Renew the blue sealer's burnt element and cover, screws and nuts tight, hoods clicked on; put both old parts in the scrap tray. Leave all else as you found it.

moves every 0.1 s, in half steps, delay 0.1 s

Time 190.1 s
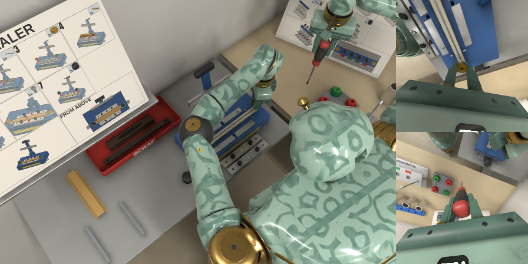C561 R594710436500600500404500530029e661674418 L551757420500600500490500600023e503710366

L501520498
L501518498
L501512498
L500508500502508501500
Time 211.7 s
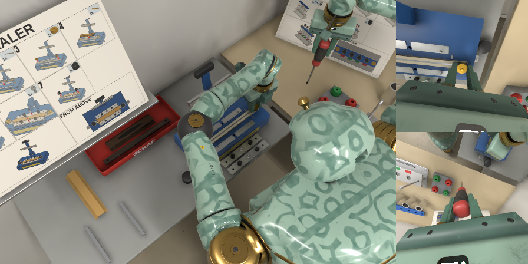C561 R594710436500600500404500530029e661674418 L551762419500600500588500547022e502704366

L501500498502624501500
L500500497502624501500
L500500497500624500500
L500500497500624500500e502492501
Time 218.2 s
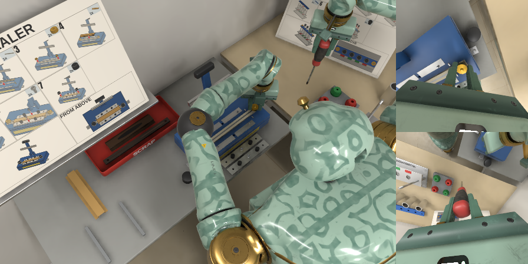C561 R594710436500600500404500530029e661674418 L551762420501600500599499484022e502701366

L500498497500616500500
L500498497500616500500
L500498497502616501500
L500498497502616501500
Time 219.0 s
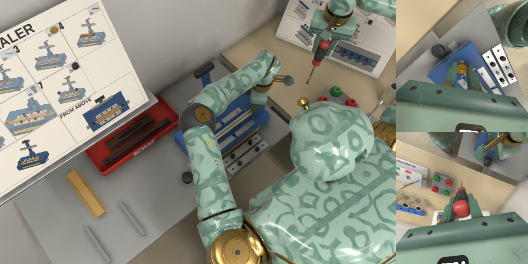C561 R594710436500600500404500530029e661674418 L551762419501600499475500403022e503696366

L498498499502616501500
L498498499502616501500
L500498500502616501500
L500498500502608501500
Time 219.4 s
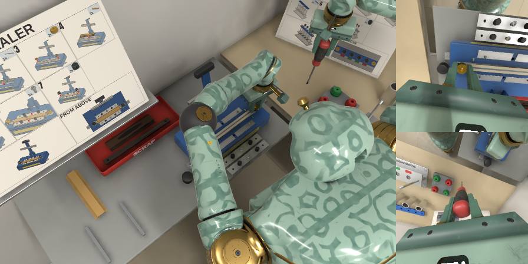C561 R594710436500600500404500530029e661674418 L551762419501600499411500454022e504695366

L500498500500570500500
L500498500500530500500
hold
hold
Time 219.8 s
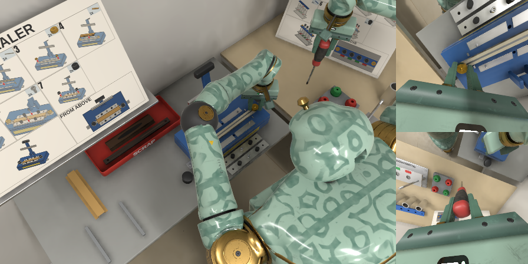C561 R594710436500600500404500530029e661674418 L551762419500600499400500502022e505694366

L500498500500504500510
hold
hold
L500500497
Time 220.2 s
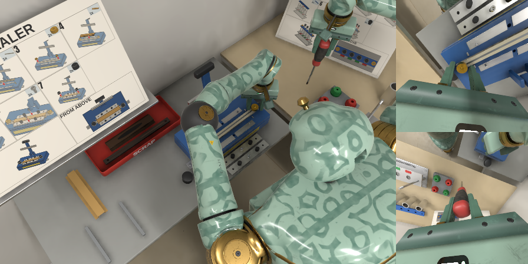C561 R594710436500600500404500530029e661674418 L551762419500600499400501504032e505694366

L500498497
L500484497502498501500
L500470497500490500500
L497470495500470500500
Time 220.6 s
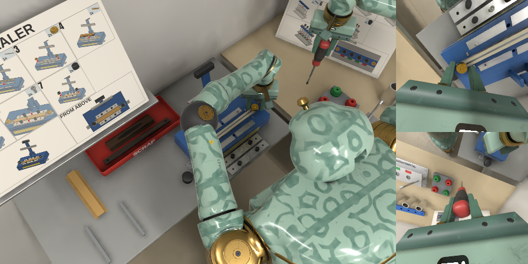C561 R594710436500600500404500530029e661674418 L551761419500600500400500504032e505693366

L492478491500448500503
L487484484500430500500
L481486479500420500500
L478490474500414500500e462500487
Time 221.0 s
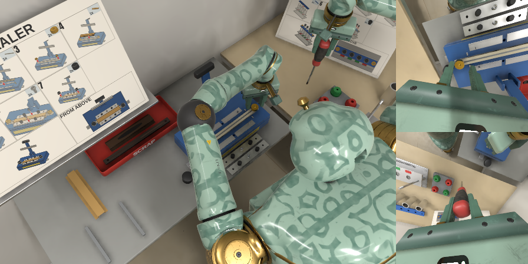C561 R594710436500600500404500530029e661674418 L550756418500600500404500470035e502690364

L473494470500412500500
L470498465500412500500
L467500462500414500500
L467500462498414499500
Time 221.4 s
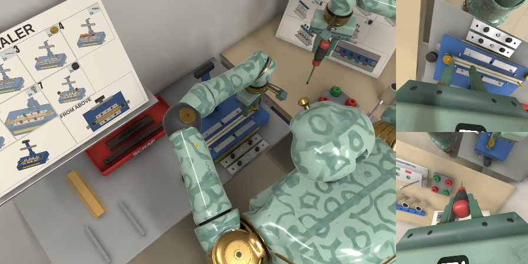C561 R594710436500600500404500530029e661674418 L544755412500600500440500420035e493689361

L467500462498414499500
L468500460500414500500
L466500459500412500500
L467500462500412500500
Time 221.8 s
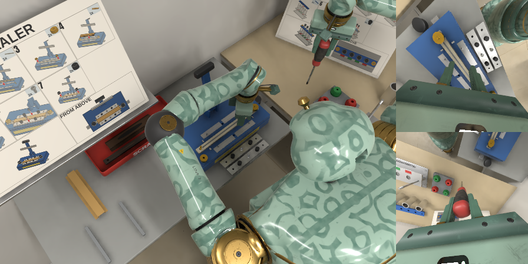C561 R594710436500600500404500530029e661674418 L537755404500600500498500400035e483690356

L468500463498414499500
L468500463498414499500e461520475
L468498463499414502500
L470498465499414502500
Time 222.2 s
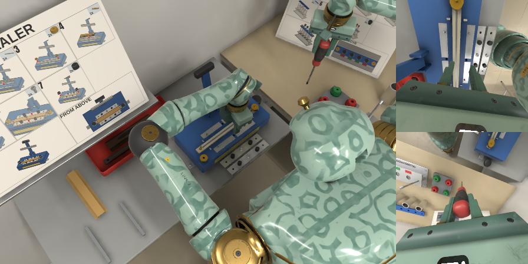C561 R594710436500600500404500530029e661674418 L530755396501600500558499418035e474693350

L470498465500414500500
L471500463500412500500
L470500465500412500500
L470500465500414500500
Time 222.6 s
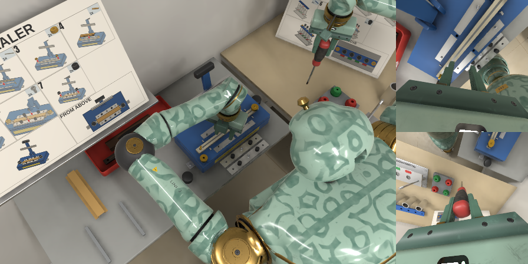C561 R594710436500600500404500530029e661674418 L524755389500600500595500468035e467696344

L467500465500414500500
L468500463497414500500
L468500466498414499500
L468502466500414500500
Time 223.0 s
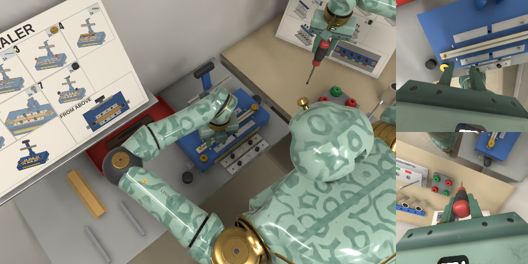C561 R594710436500600500404500530029e661674418 L517755381500600500595500530035e460699337

L468502466500416500500
L473502470499428502500
L479502478499444502500
L487502487500466500500
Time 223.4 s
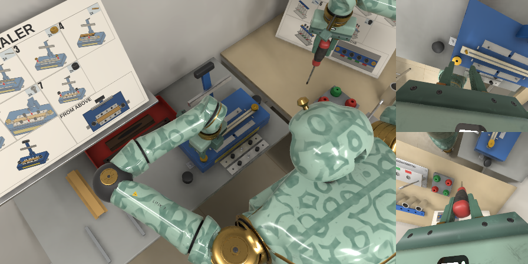C561 R594710436500600500404500530029e661674418 L510756374500600500562500578035e455704329

L494500492498484499500
L498500496
L501498498500498500500
hold
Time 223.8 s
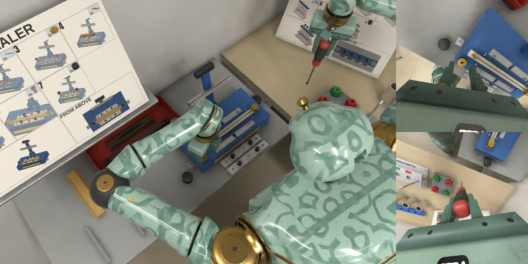C561 R594710436500600500404500530029e661674418 L509756373500600499549500587035e453705327

hold
L500514500
L500530500
L501536498499500502500
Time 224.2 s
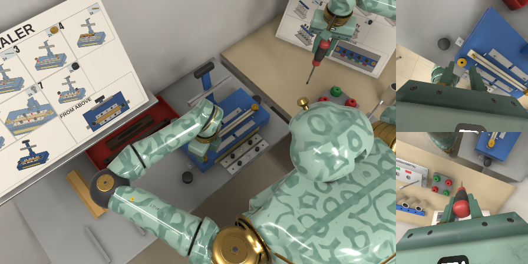C561 R594710436500600500404500530029e661674418 L509757373500600500548500588035e453705327

L501530498
L501520498
L500512500
hold
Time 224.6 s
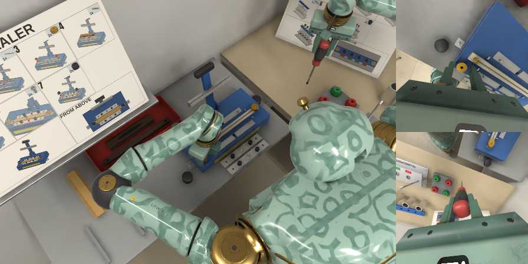C561 R594710436500600500404500530029e661674418 L509763373500600499548501588035e454709327

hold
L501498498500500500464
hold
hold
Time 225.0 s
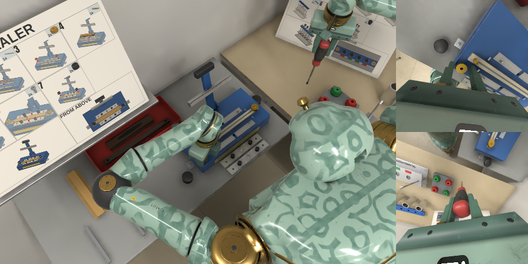C561 R594710436500600500404500530029e661674418 L509764373500600499548501588024e454709327

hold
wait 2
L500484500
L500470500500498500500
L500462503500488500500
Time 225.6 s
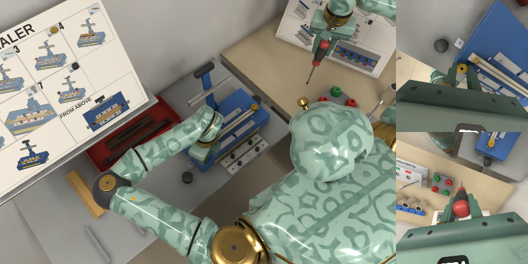C561 R594710436500600500404500530029e661674418 L509763373500600499548501588022e454709327

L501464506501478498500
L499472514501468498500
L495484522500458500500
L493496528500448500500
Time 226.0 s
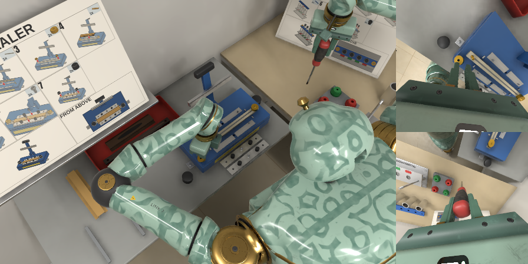C561 R594710436500600500404500530029e661674418 L509756374500600500535500594000e454706328

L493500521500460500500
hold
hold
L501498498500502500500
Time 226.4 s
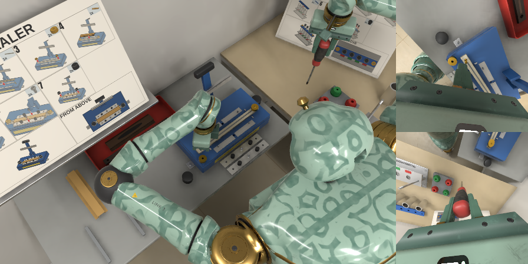C561 R594710436500600500404500530029e661674418 L507756379500600499510501600000e455707330

L502498491500514500500
L503498484500530500535
L503498477500544500500
L504500473500550500500
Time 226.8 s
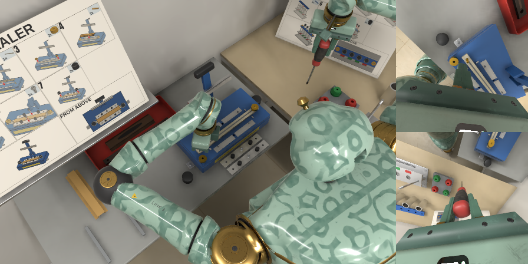C561 R594710436500600500404500530029e661674418 L508755377500600499520501598000e454706329

L502502476500540500500
L498504483500526500500
L499502492500514500500
L500500497
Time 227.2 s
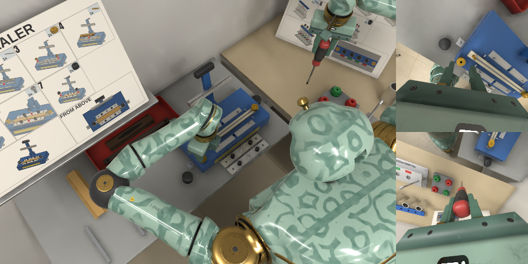C561 R594710436500600500404500530029e661674418 L508756373500600499547500589035e453705326

hold
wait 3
L498500499
hold
hold
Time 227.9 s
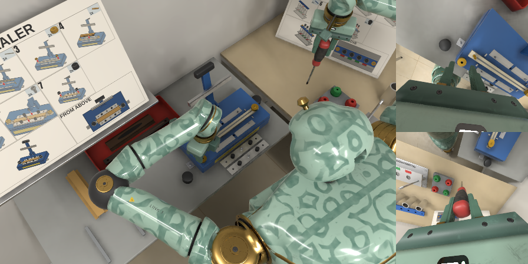C561 R594710436500600500404500530029e661674418 L508756372500600499549500587035e453705326

hold
L501514498
L501528498502498501500
L501534498
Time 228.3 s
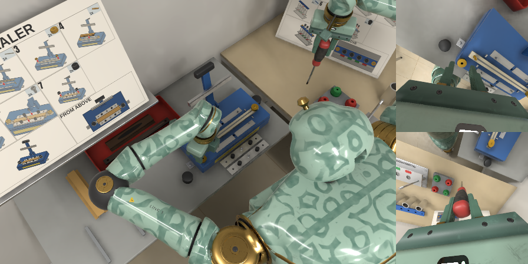C561 R594710436500600500404500530029e661674418 L508758372500600499548500587035e453705326

L501532498
L501522498
L500512497
hold
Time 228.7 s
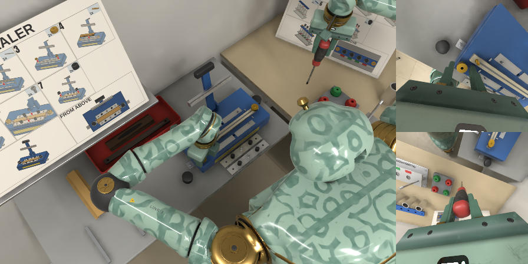C561 R594710436500600500404500530029e661674418 L508764372500600500548500588035e453709326

hold
L500498500500500500465
hold
hold
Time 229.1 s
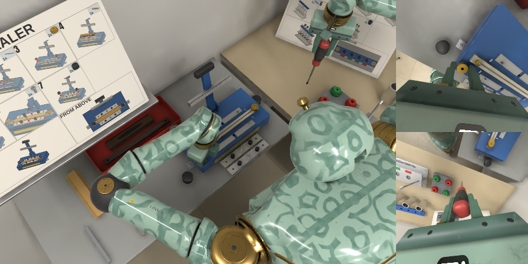C561 R594710436500600500404500530029e661674418 L508764372500600500548500588023e453710325

hold
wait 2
L501484498
L503470500500496500500
L502462504500488500500
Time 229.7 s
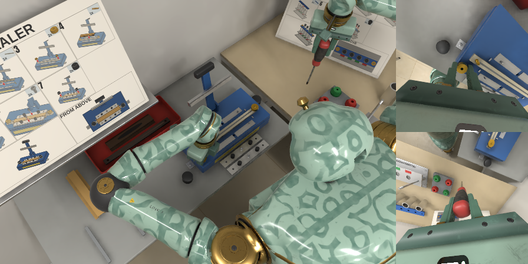C561 R594710436500600500404500530029e661674418 L508762372500600500548500588023e453709326

L501464508501478498500
L500472516501468498500
L500482526501458498500
L497494532500448500500
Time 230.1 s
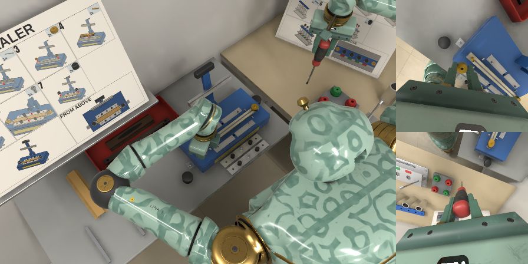C561 R594710436500600500404500530029e661674418 L508756375501600500530499595023e453706327

L493502531500442500500
L491506524499452502500
L493506515499468502500
L498504506500484500500
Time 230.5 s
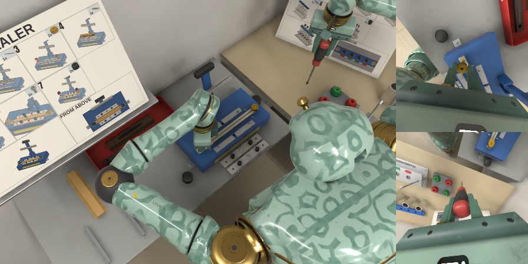C561 R594710436500600500404500530029e661674418 L506756381500600499495501600023e455708330

hold
hold
L500508497500500500500
L501516498
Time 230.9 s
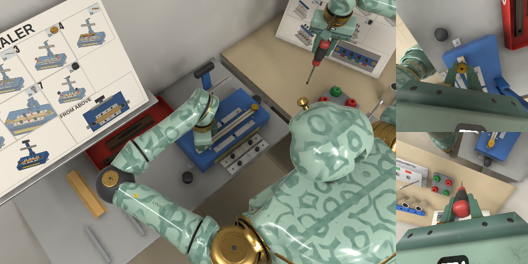C561 R594710436500600500404500530029e661674418 L506757381500600500490500600023e455709330

L501518498
L501516498
L498512499
L498508499500506500500
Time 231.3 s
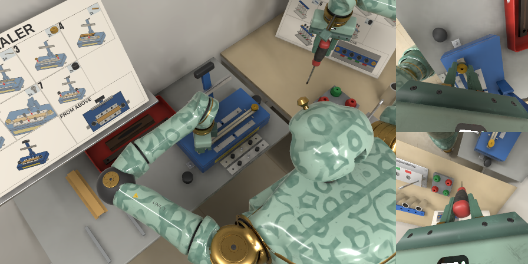C561 R594710436500600500404500530029e661674418 L506761381500600500490500600023e455711330

L501504498500544500500
L501502498500588500500
L501502498500610500500
L501502498500614500500
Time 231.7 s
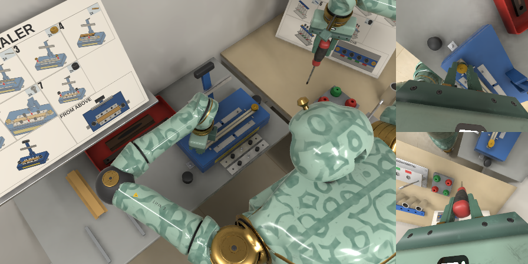C561 R594710436500600500404500530029e661674418 L506761381500600500531500595023e455709330

L501502498502614501500
L500500500502614501500
L501500498500614500500
L501502498500614500500
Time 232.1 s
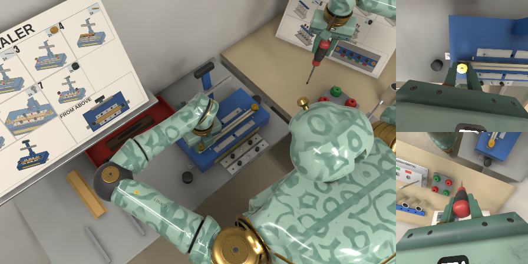C561 R594710436500600500404500530029e661674418 L506761381500600500591500542022e455703330

L501500498500614500500
L501500498500612500500
L501500498500614500500
L501500498500614500500
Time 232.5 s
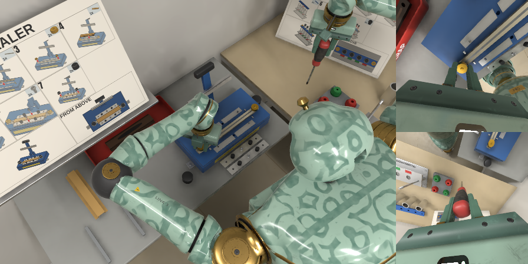C561 R594710436500600500404500530029e661674418 L506761381501600500592499462022e456698330

L501502498500614500500
L501502498502614501500
L501502498502614501500
L501500498499614502500
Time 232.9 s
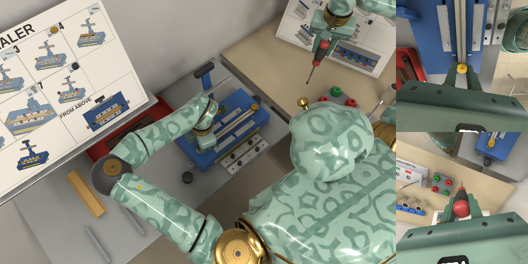C561 R594710436500600500404500530029e661674418 L506761381501600500534500406022e456694330

L503500497499614502500
L503500497500612500500
L503500497500614500500
L503502497500614500500
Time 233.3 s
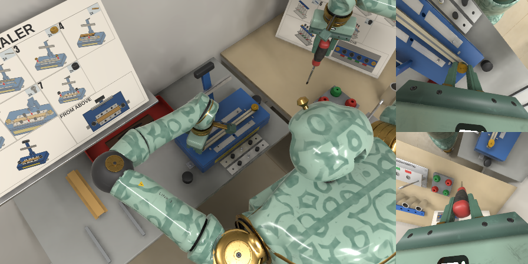C561 R594710436500600500404500530029e661674418 L506761381500600500455500411022e458690330

L503500497500614500500
L503500497500606500500
L503500497500568500500
L503500497500526500500
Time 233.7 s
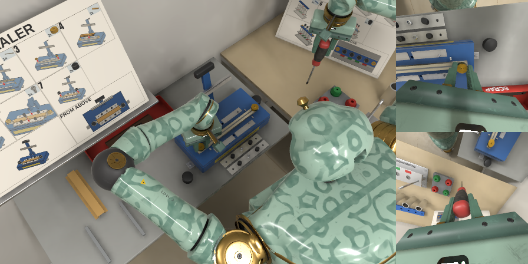C561 R594710436500600500404500530029e661674418 L506761381501600500405500468022e459686330

hold
hold
L503500497500500500510
hold
L501500498
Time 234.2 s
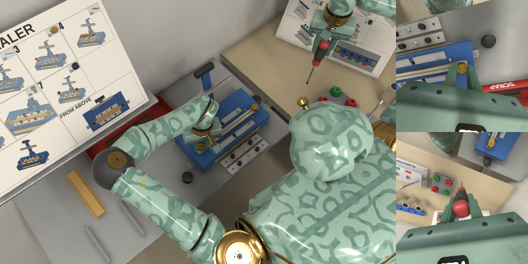C561 R594710436500600500404500530029e661674418 L506761381500600499404500473031e459686330

hold
L500500500500490500500
L500498500500448500500
L500498500500404500500
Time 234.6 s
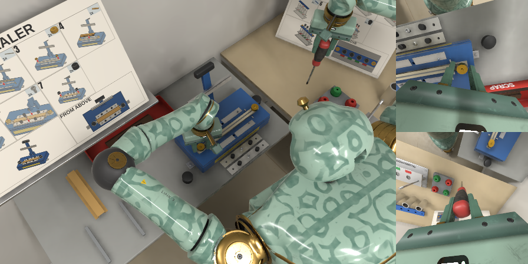C561 R594710436500600500404500530029e661674418 L507762381500600499404500471032e459686330

L500498500500382500500
L500498500500378500500
L500498500500376500500
L500500497500376500500
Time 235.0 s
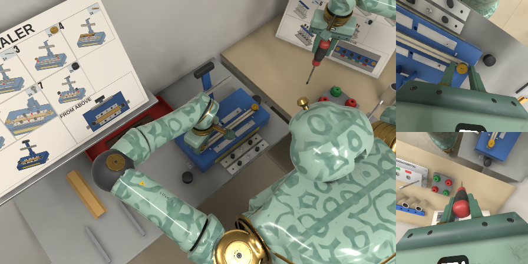C561 R594710436500600500404500530029e661674418 L506761381500600499452499412032e458689330

L500500497500376500500
L501500498503376500500
L500500500502376501500
L501500498500376500500
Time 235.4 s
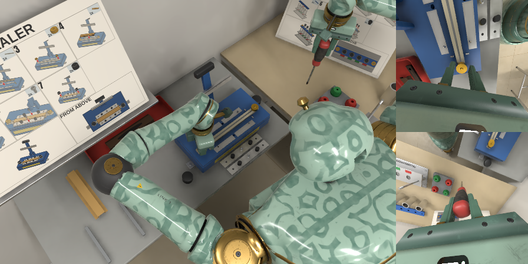C561 R594710436500600500404500530029e661674418 L506761381500600500539499408032e457693330

L500498500500376500500
L501498498501376498500
L501500498501376498500
L500500500500378500500
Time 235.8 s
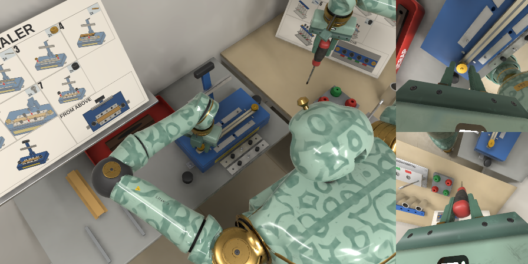C561 R594710436500600500404500530029e661674418 L506761381501600500596499473032e456698330

L500500500500376500500
L501500498500376500500
L500500497500376500500
L498498499500376500500
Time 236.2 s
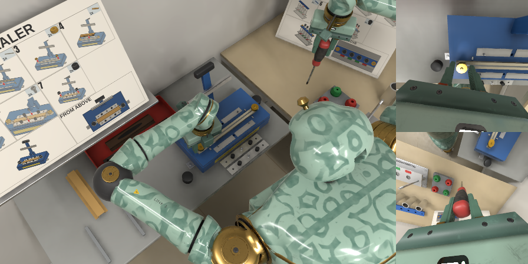C561 R594710436500600500404500530029e661674418 L507761381500600500581500559032e455704330

L500498500500376500500
L501500498500376500500
L501500498500376500500
L501500498500378500500
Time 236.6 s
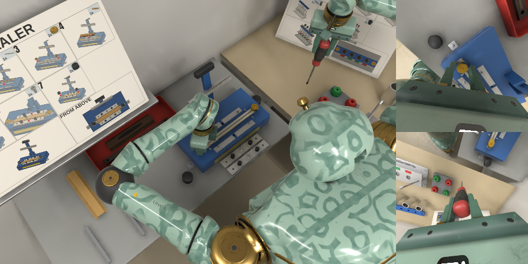C561 R594710436500600500404500530029e661674418 L506761381500600500504500600032e455710330

L500500500500378500500
L500500500501384498500
L501500498501426498500
L501500498500472500500
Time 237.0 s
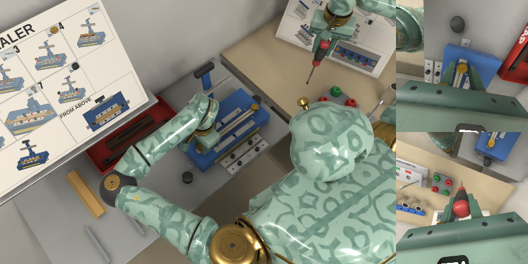C561 R594710436500600500404500530029e661674418 L506761381500600500426500567032e456716330

hold
hold
L500498500500500500468
hold
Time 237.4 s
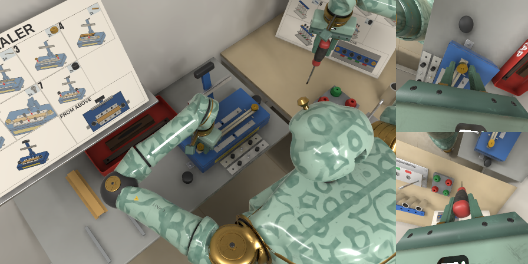C561 R594710436500600500404500530029e661674418 L506762381500600500418500558032e456717330

hold
hold
L500498497500510500500
L501498498500552500500
